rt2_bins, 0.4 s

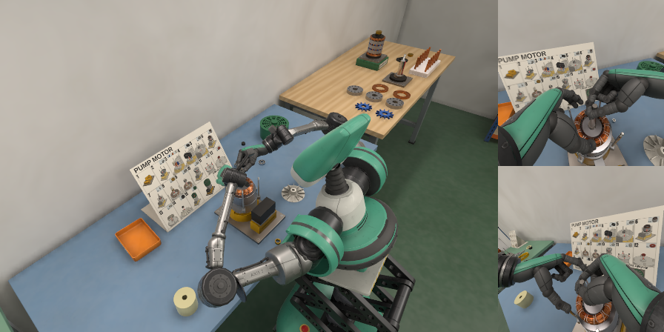R 468 63 236, -14 83 -53, 99 17 0, 0, tips 15 44 122, 17 51 123, 6 45 63, -10 43 56, -22 42 51. L 472 83 213, -5 -53 -85, -100 9 0, 75, tips 15 -2 124, 23 -92 125, 6 -91 125, -10 -41 66, -21 -39 59. Base. Camera -95 751 1056, 45 -59 -66, -81 -58 -3

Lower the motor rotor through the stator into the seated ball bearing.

0 128 128 119 128 128 128 253 127 129 127 128 128 128 128 128 128 128 128 128 128 128 128 129 142 149 128 128 128 56 128 128 128 128 128 128 128 128 128 128 128 128 128 128 128 128 128 128
